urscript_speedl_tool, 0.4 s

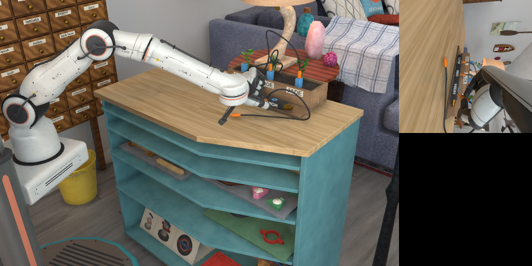R 207 647 1387, 73 58 35, -31 -17 93, 0, tips 26 51 155, 26 78 157, 9 64 89, -14 62 79, -32 60 72. Camera 738, -2 48 88, 100 5 0

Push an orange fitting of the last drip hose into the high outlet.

speedl(in_tool([-0.082, 0.146, 0.125, -0.20, -0.41, -0.42]), a=5)
rq_move(255)
set_thumb([0.002, 0.025, -0.020])
set_index([0.005, -0.025, -0.020])
set_middle([0.000, 0.000, 0.000])
set_ring([0.000, 0.000, 0.000])
set_little([0.000, 0.000, 0.000])
